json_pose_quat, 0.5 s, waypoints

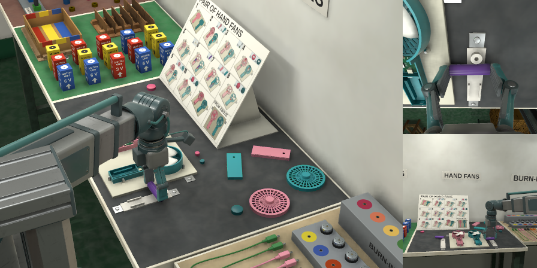R 367 -454 27, 0 0 -100, -100 -6 0, 65. Camera -844 -40 1084, 75 -33 -58, -41 -91 -1
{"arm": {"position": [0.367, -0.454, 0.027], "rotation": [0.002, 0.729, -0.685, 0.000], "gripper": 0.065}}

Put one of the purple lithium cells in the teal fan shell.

{"arm": {"position": [0.369, -0.453, 0.045], "rotation": [0.002, 0.740, -0.672, 0.000], "gripper": 0.056}}
